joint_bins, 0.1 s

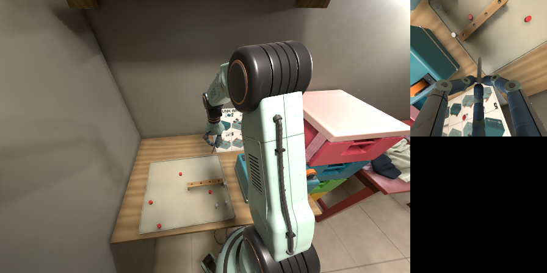R joints 22 19 104 -2 55 -15, 403 -186 224, -11 -4 -99, 99 -11 -10, 8, tips 0 -16 146, 13 9 146, -4 2 140. Torso joints 282. Base. Camera 38 160 757, 58 -44 -69, -60 -80 0

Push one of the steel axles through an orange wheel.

139 137 115 131 145 103 1 128 128 128 128 128 128 128 128 128 128 128 128 128
